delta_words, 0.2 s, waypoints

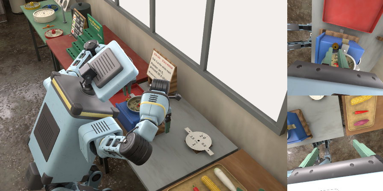R 55 1013 1072, 0 100 0, 50 0 -86, 110. L -126 1175 1514, 0 100 0, 87 0 49, 18. Base. Camera 1397, -1 62 78, 100 2 0

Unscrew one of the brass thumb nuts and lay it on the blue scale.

L down 13 near 1 tipaway 0 B500500500
